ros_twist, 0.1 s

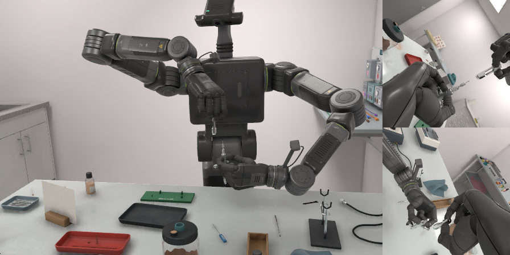R 444 -57 282, 1 3 -100, 80 60 3, 1, tips 18 34 106, 19 56 108, 6 44 66, -10 41 59, -21 41 54. L 437 -40 176, -65 -73 21, -75 67 2, 0, tips 19 -36 106, 19 -55 108, 7 -45 62, -11 -43 55, -23 -42 51. Base. Camera 1378 -72 502, -97 -5 -24, -4 100 -4

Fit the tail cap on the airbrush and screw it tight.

right_twist: {linear: {x: 0.016, y: 0.064, z: -0.025}, angular: {x: 0.03, y: -0.01, z: -0.06}}
right_gripper: {position: 0.000}
right_thumb: {thumb_x: 0.000, thumb_y: 0.000, thumb_z: 0.000}
right_index: {index_x: 0.000, index_y: 0.000, index_z: 0.000}
right_middle: {middle_x: 0.000, middle_y: 0.000, middle_z: 0.000}
right_ring: {ring_x: 0.000, ring_y: 0.000, ring_z: 0.000}
right_little: {little_x: 0.000, little_y: 0.000, little_z: 0.000}
left_twist: {linear: {x: 0.000, y: 0.000, z: 0.000}, angular: {x: 0.00, y: 0.00, z: 0.00}}
left_gripper: {position: 0.000}
left_thumb: {thumb_x: 0.000, thumb_y: 0.000, thumb_z: 0.000}
left_index: {index_x: 0.000, index_y: 0.000, index_z: 0.000}
left_middle: {middle_x: 0.000, middle_y: 0.000, middle_z: 0.000}
left_ring: {ring_x: 0.000, ring_y: 0.000, ring_z: 0.000}
left_little: {little_x: 0.000, little_y: 0.000, little_z: 0.000}
cmd_vel: {linear: {x: 0.000, y: 0.000}, angular: {z: 0.00}}
